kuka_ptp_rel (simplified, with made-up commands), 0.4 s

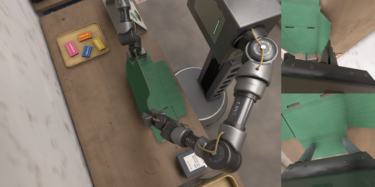R joints 69 20 -118 93 -55 -22 73, 417 -166 15, 0 0 -100, 100 -2 0, 88. L joints 79 50 -122 107 -14 -8 40, 494 208 143, 28 -56 -78, 95 1 33, 3. Torso joints 868. Base. Camera 557 523 1325, -6 -34 -94, -94 34 -6

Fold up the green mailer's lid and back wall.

L: PTP_REL {A1 -6.81, A2 5.25, A3 -1.51, A4 7.33, A5 13.82, A6 -8.78, A7 -28.67}
L: GRIP(3.5)
